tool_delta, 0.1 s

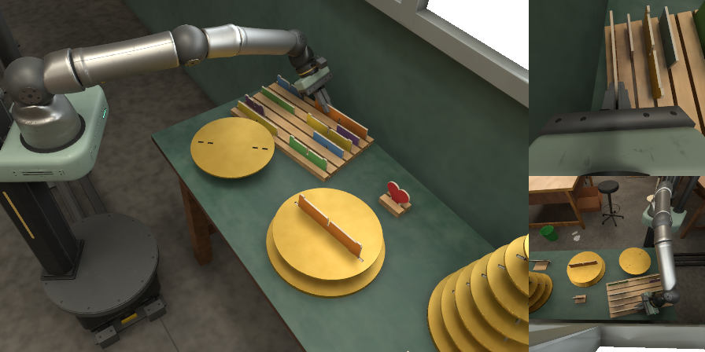R 201 1001 1144, 49 77 -42, -72 8 -69, 4. Base. Camera 1054, 0 76 65, 100 0 0

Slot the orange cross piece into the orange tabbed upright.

R530506474504507497496 B500500500
